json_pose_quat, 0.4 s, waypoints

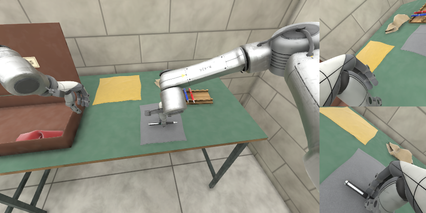R 561 -77 862, -6 0 -100, 100 -1 -6, 7, tips 16 38 134, 26 61 135, 6 61 135, -11 47 60. L 586 257 974, 0 0 -100, -95 32 0, 25, tips 15 -30 135, 25 -71 135, 7 -71 135, -11 -72 131. Base. Camera 135 -9 1373, 72 -9 -69, -12 -99 0
{"right": {"position": [0.561, -0.077, 0.862], "rotation": [0.020, -0.710, -0.703, 0.019], "gripper": 0.007, "thumb": [0.016, 0.038, 0.134], "index": [0.026, 0.061, 0.135], "middle": [0.006, 0.061, 0.135], "ring": [-0.011, 0.047, 0.060]}, "left": {"position": [0.586, 0.257, 0.974], "rotation": [0.000, 0.581, -0.814, 0.001], "gripper": 0.025, "thumb": [0.015, -0.030, 0.135], "index": [0.025, -0.071, 0.135], "middle": [0.007, -0.071, 0.135], "ring": [-0.011, -0.072, 0.131]}, "base": [0.000, 0.000, 0.000]}

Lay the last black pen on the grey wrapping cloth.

{"right": {"position": [0.557, -0.069, 0.852], "rotation": [0.020, -0.709, -0.705, 0.020], "gripper": 0.000, "thumb": [0.018, 0.049, 0.131], "index": [0.025, 0.055, 0.133], "middle": [0.006, 0.056, 0.133]}, "left": {"position": [0.586, 0.257, 0.975], "index": [0.025, -0.070, 0.135], "middle": [0.006, -0.071, 0.135]}}
